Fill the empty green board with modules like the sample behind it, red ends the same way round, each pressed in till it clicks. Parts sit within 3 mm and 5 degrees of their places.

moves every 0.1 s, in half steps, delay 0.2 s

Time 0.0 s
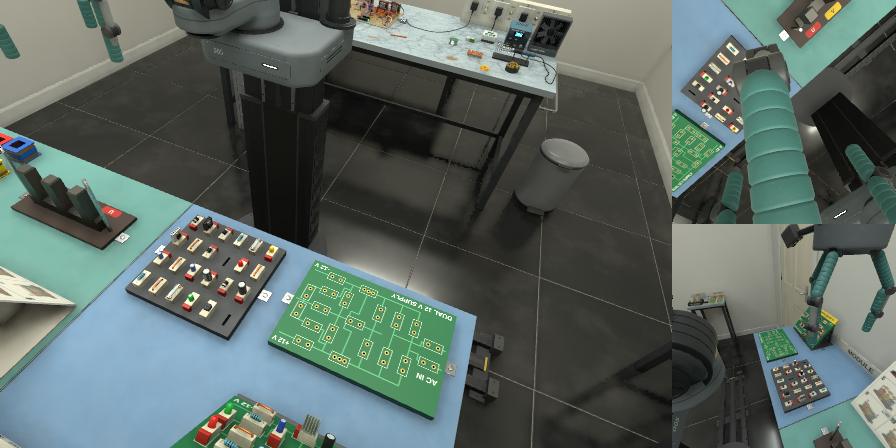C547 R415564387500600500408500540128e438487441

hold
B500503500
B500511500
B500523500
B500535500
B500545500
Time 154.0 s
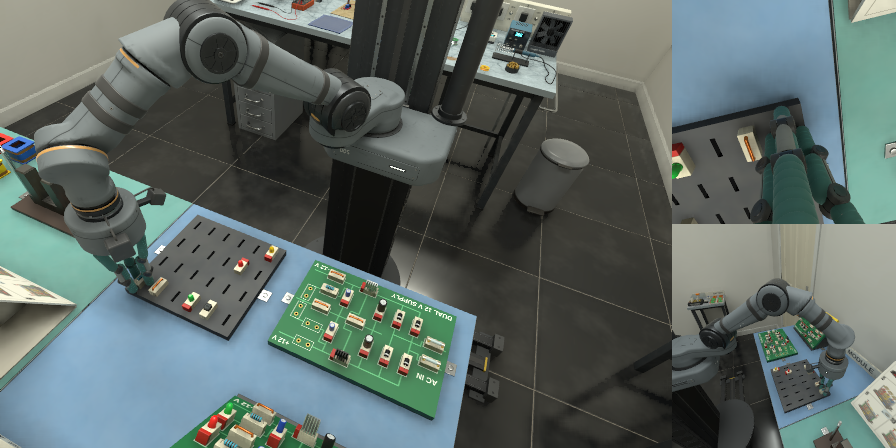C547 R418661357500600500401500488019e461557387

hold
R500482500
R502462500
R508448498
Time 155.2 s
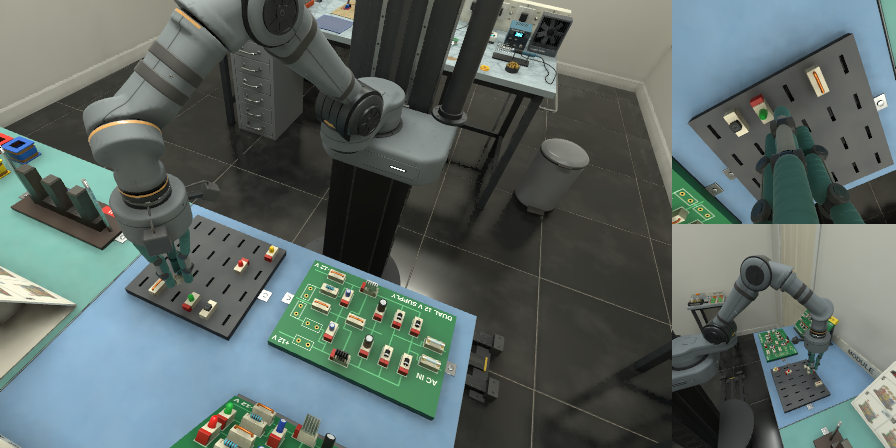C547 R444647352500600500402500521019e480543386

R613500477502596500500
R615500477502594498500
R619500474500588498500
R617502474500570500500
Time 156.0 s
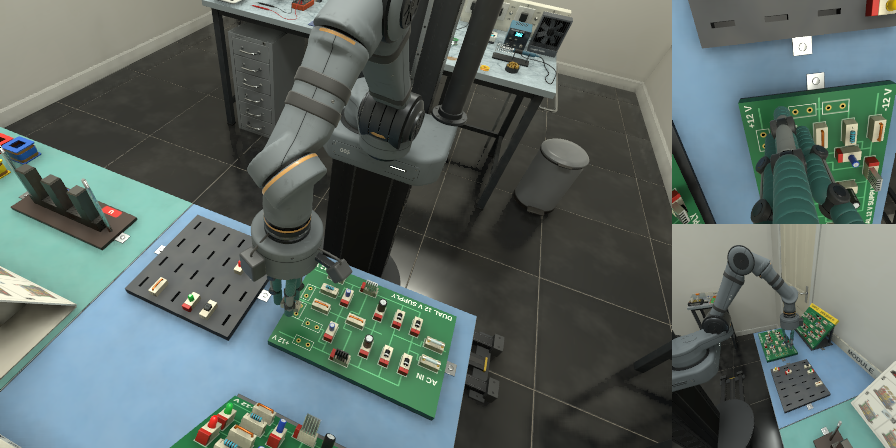C547 R493649341499600500480500598019e515537380

R522534495500508500500
R508522498
hold
hold
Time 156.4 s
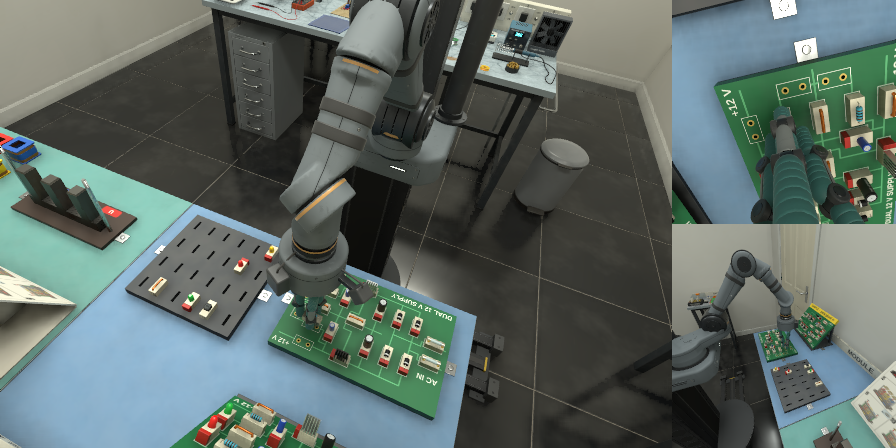C547 R501656339500600500489500599019e521540376

hold
R500504500
R500508500
R500512502
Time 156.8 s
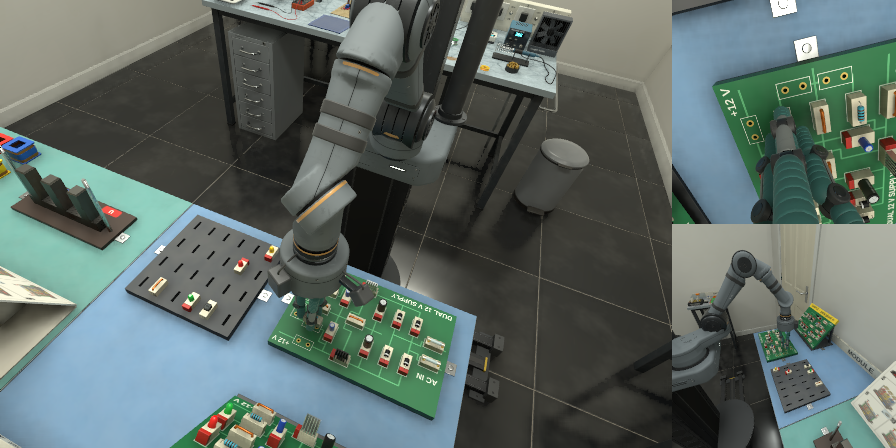C547 R501656339500600500488500599019e521540376

R500514502
R500518500
R500522500
R500526500
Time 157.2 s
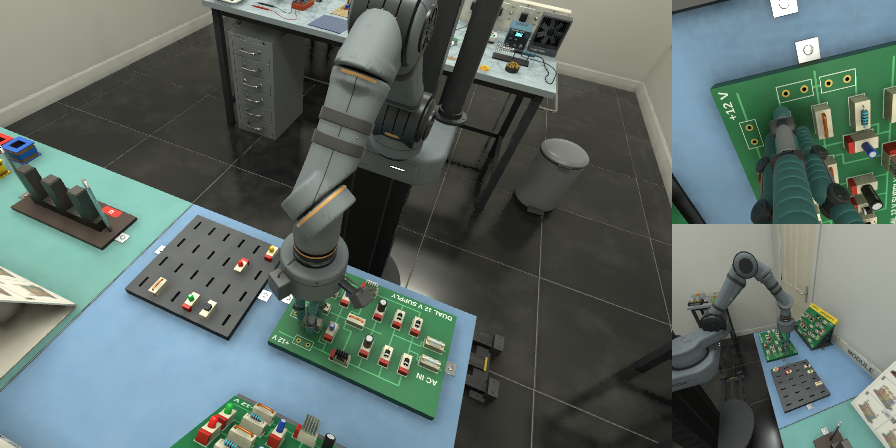C547 R501658339500600500488500599019e520541375

R500528500
R500530500
hold
R500512500
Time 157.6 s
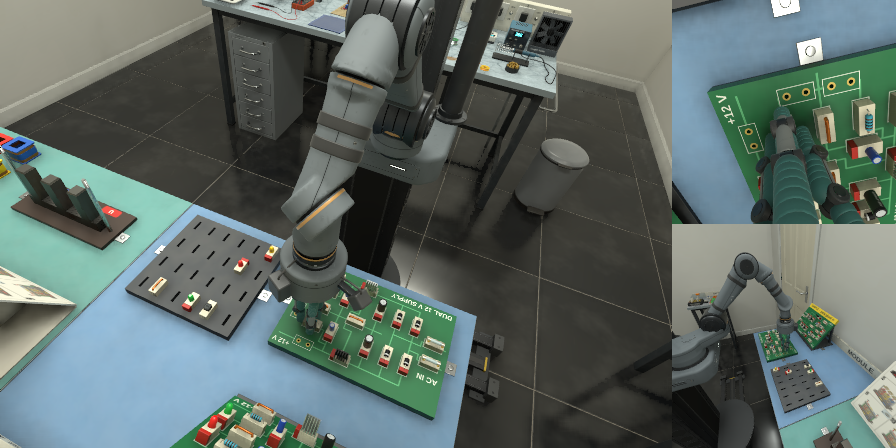C547 R501660339500600499488501599019e520542374

R500500500
R500498500
hold
hold
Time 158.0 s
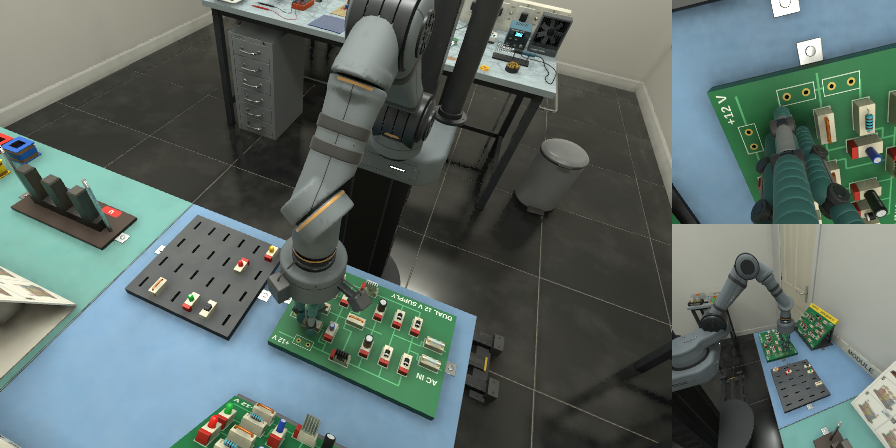C547 R501660339500600500488500599019e520542374

R500498500500500500510
R500498500500500500507
R500498500
hold
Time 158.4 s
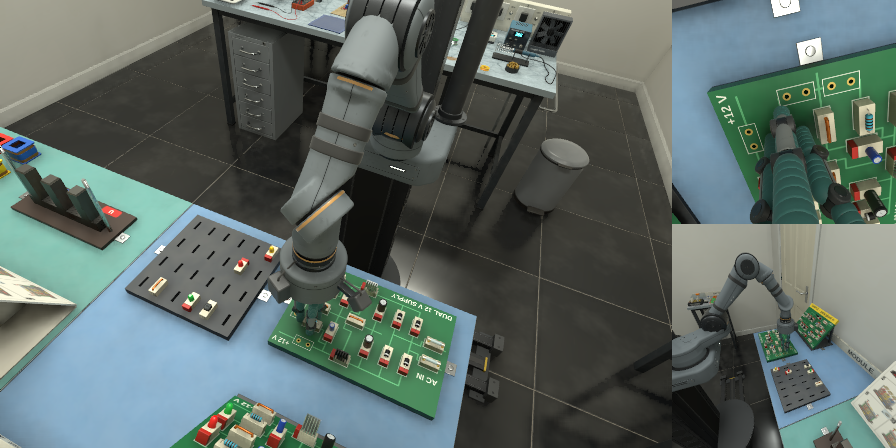C547 R501660339500600500488500599023e520542374

R500488500
R500470500
R488456503500496500500
R468450506500490500500
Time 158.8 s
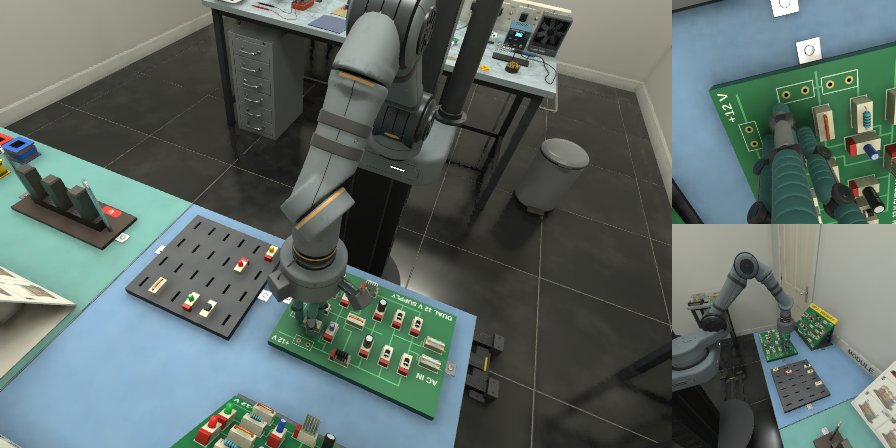C547 R501658339500600500488500599026e520542374

R440456511500480500500
R413472516500468500500
R395486519500450500500
R389496521502428500500
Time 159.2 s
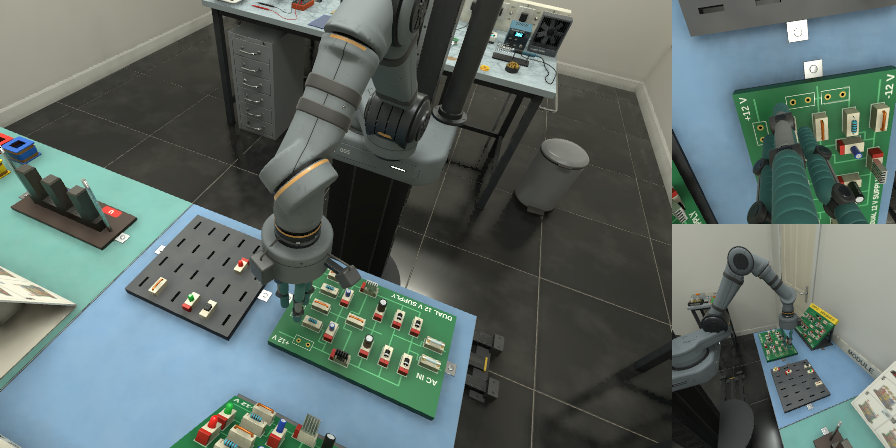C547 R492649341500600499477500597026e518537380

R393500521502414500500
R401502519500408500500
R405500517498408500500
R403500517498406500500
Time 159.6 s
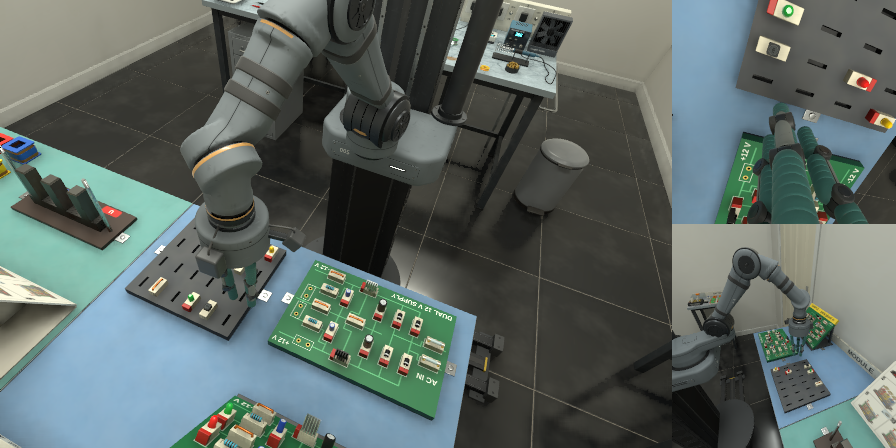C547 R469648346500600500431500572026e502538381

R399500519500414500500
R395502521500426500500
R399502519500442502500
R411504516498462502500
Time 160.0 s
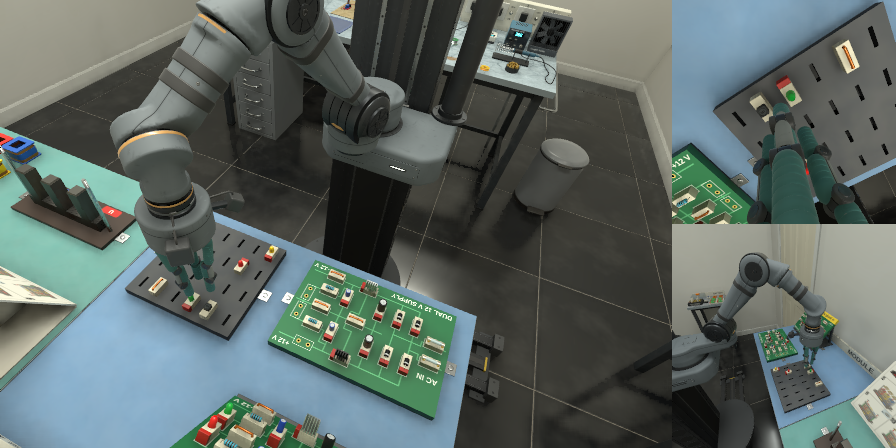C547 R448647350500600500401500515026e486542384

R428508511498478500500
R446512511500488500500
R466512506500494502500
R486506501
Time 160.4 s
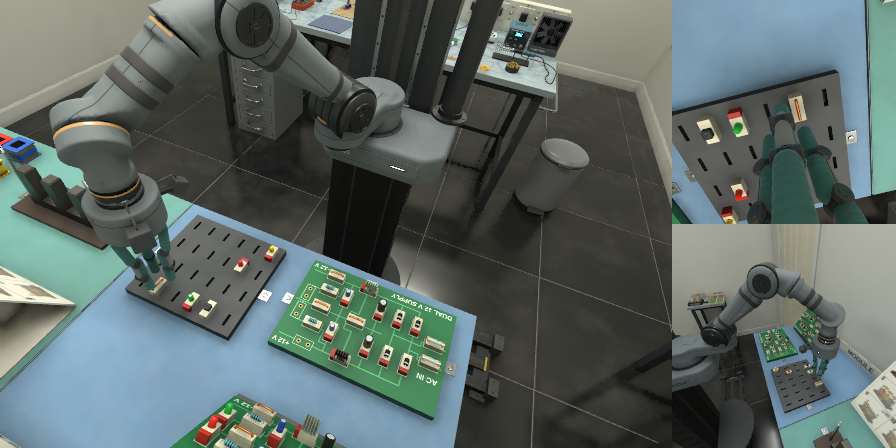C547 R430649353501600500401501489026e472548386

hold
R500500500
hold
R498508500
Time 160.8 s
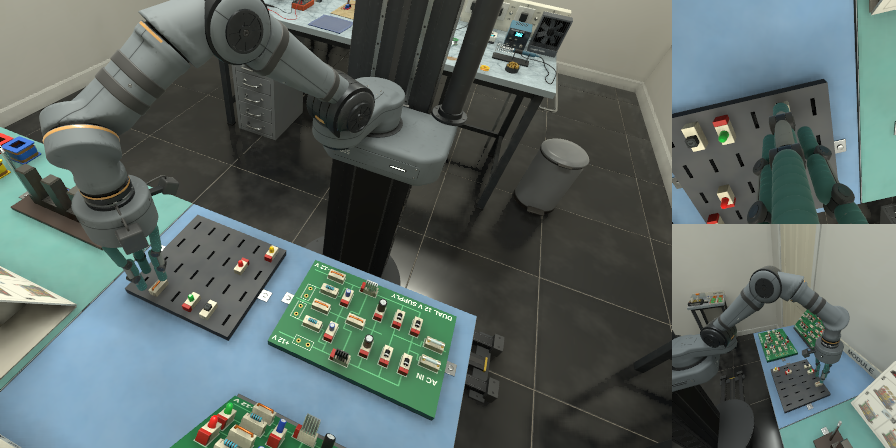C547 R427650353500600500401500488026e469550386

R498522500
R498536502
R500544502
R500540500
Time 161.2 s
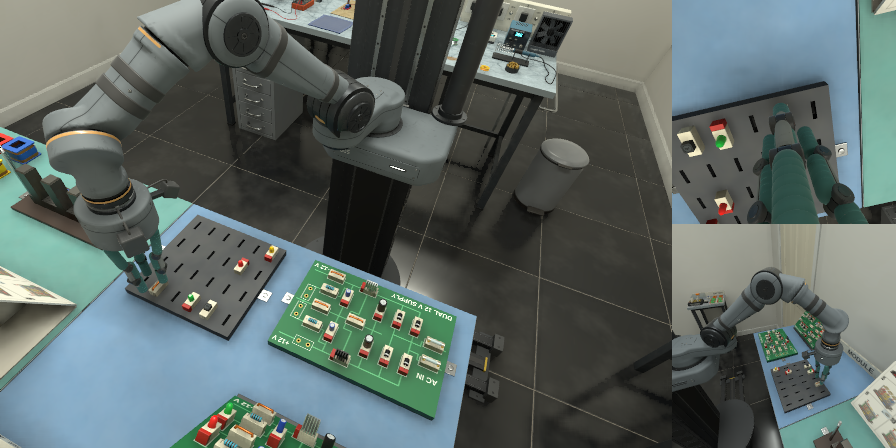C547 R427653354500600500401500488026e468551386

R500526498
R500512498
hold
hold
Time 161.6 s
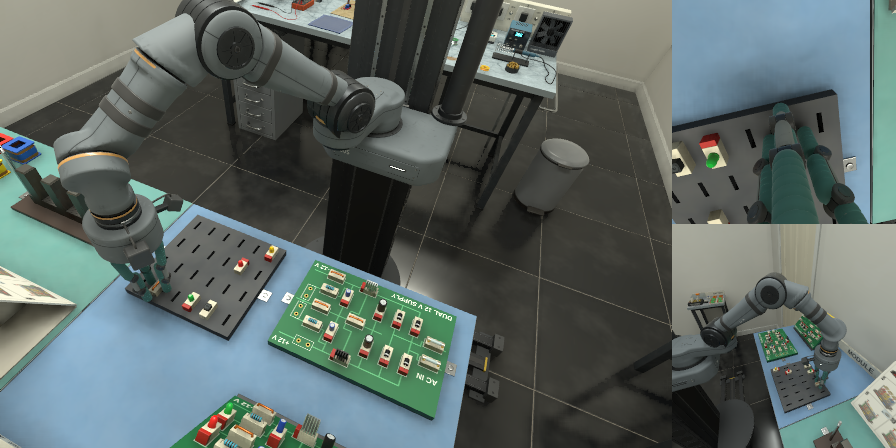C547 R427660354500600500401500488026e466554384

R500500500500500500474
hold
hold
hold
hold
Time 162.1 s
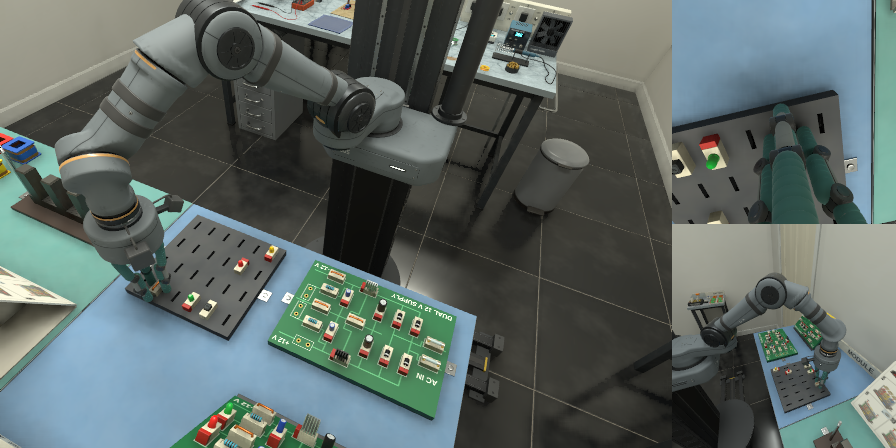C547 R427661354500600500401500488022e466554384

hold
hold
hold
hold
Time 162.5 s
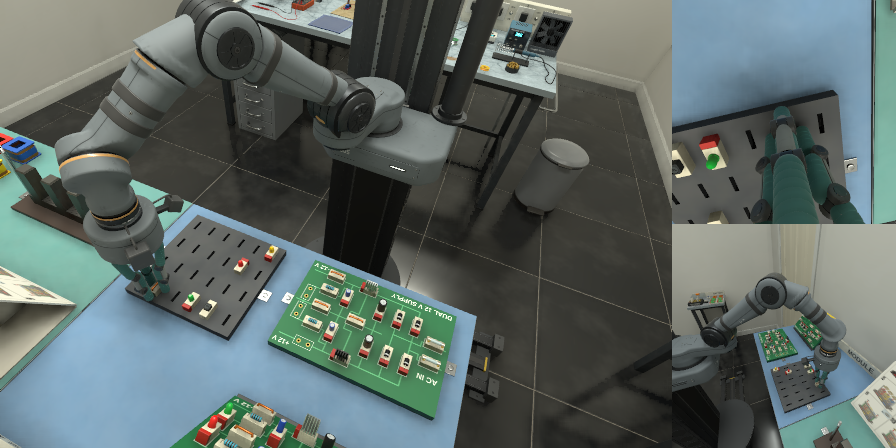C547 R427661354500600500401500488019e466554384

hold
R500482500
R502462500
R516448495500504500500
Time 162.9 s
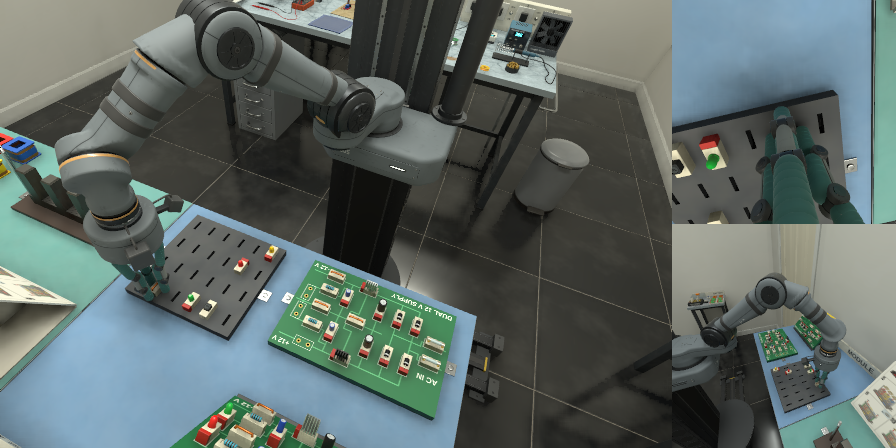C547 R427661354500600500401500488019e466554384

R536446490500510500500
R569458479500524500500
R597474469502538498500
R612488463502560498500
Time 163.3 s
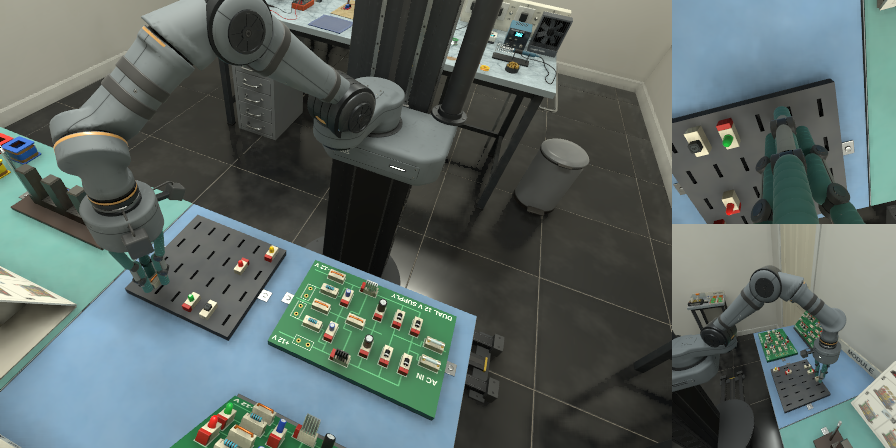C547 R430651353499600499400499491019e471549386

R614496463502582498500
R611500467500594500500
R605500469500598500500
R605500467500598498500
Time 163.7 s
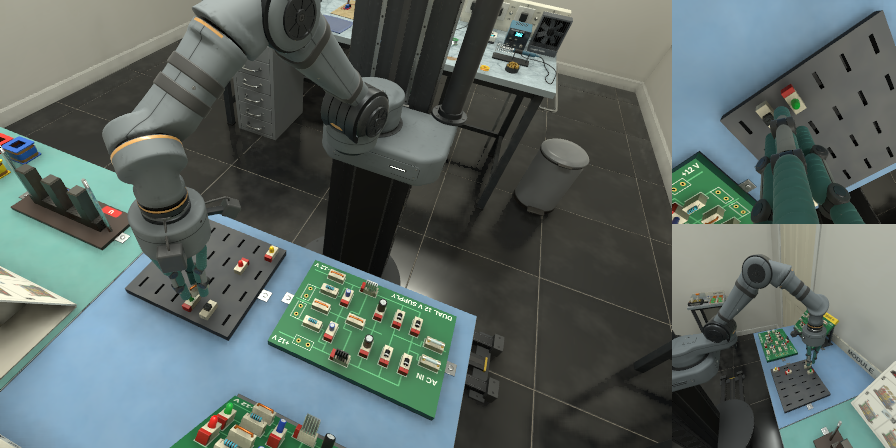C547 R452647345500600500406500534019e487542382

R606500465500596498500
R608502465500582500500
R607508467502564500500e577504480
R589520472500544500500
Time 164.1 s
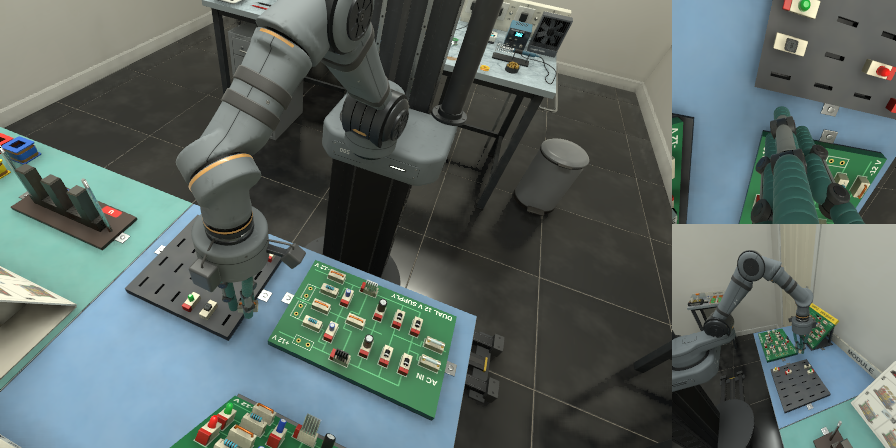C547 R475647338500600500451500587019e504540378

R569532477500528500500
R541538486500514498500
R522534493500508498500
R508520498
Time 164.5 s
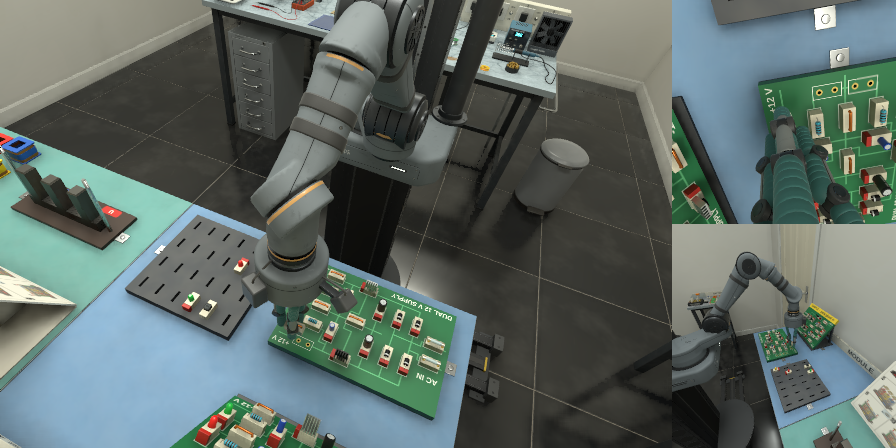C547 R495651332499600500485500599019e517542373

R502506500
hold
hold
R498504500
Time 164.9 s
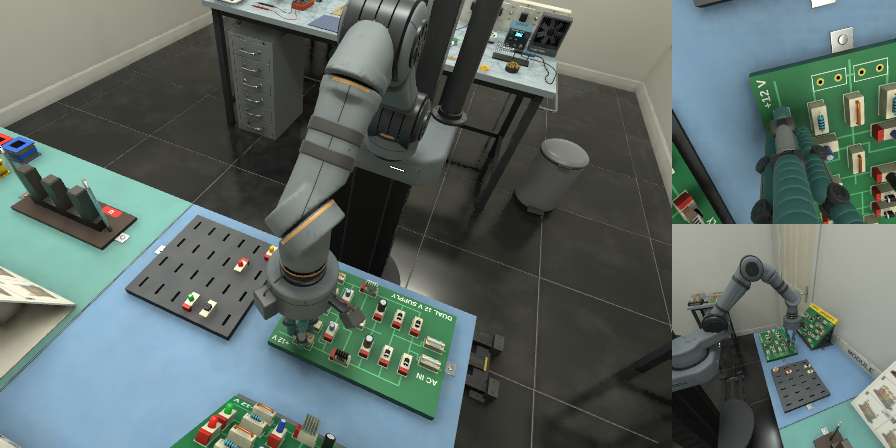C547 R497656331500600500488500599019e518544371

R498508500
R498512500
R500516500
R500520500
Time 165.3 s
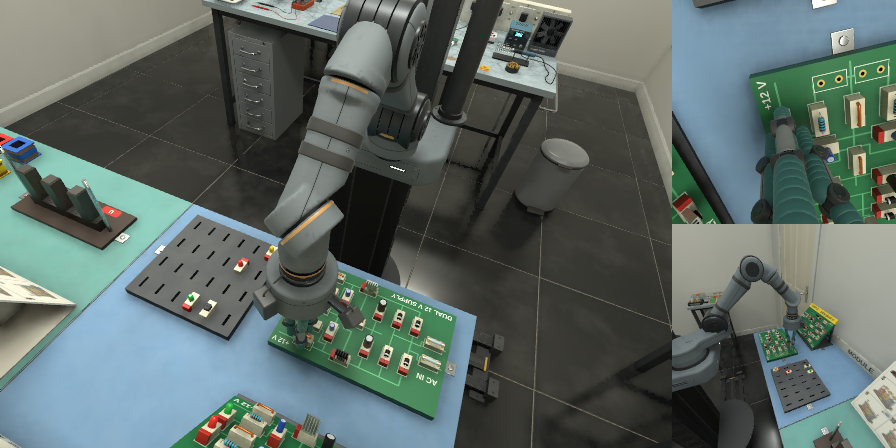C547 R497657331500600500488500599019e517544370

R500524500
R500526500
R500530500
R500532500
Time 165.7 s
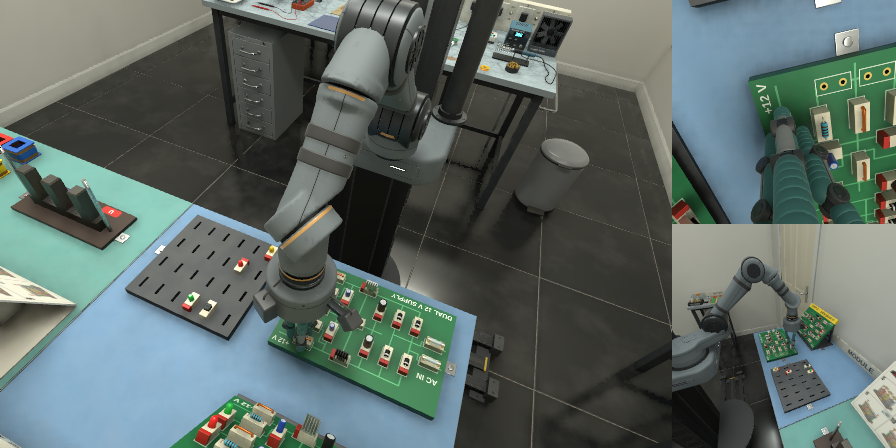C547 R497659331500600500488500599019e517546369

hold
R500512500
R500502500
R500498500
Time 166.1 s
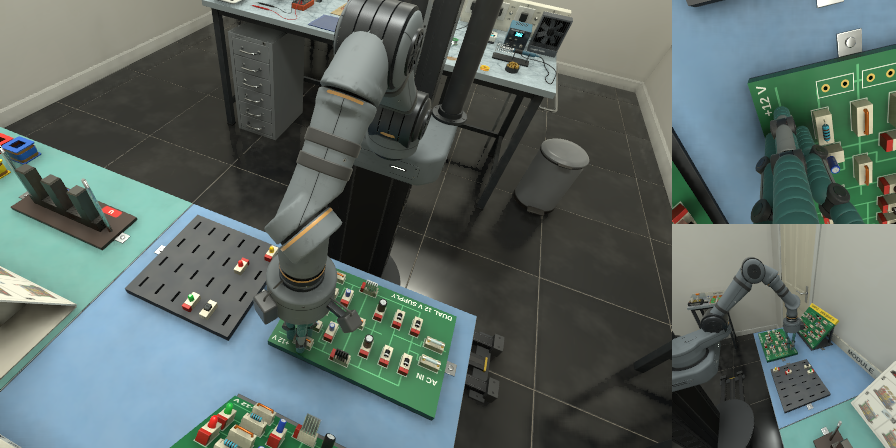C547 R497660331500600499488501599019e516546369

hold
hold
R500498500500500500510
R500498500500500500507
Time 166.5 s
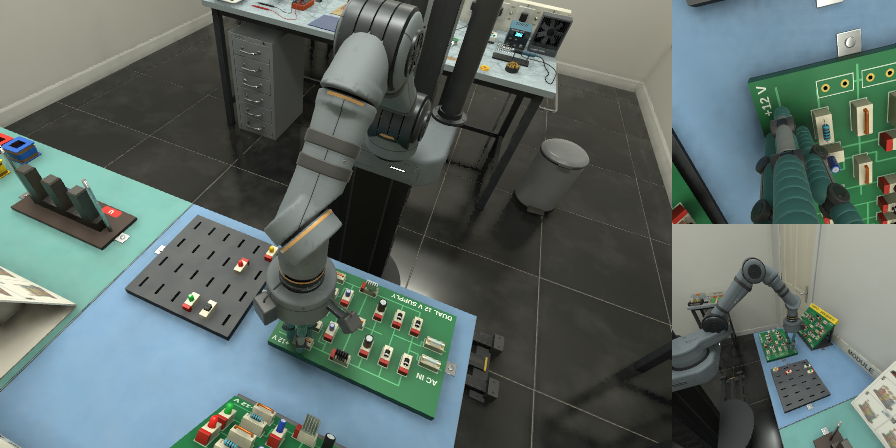C547 R497660331500600500488500599019e517546369

hold
hold
R500498500
R500480500
